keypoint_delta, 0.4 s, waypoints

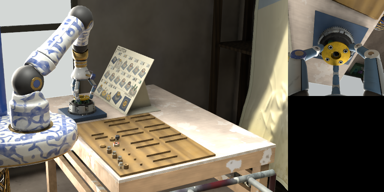R -293 614 2042, 0 100 0, -96 0 -27, 71, tips 0 -44 146, 39 22 147, -37 21 146. Base. Camera 708, 0 29 96, 100 -1 0

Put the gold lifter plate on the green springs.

R500499500509501502491501498t500495500i503502500m497502500 B500500500
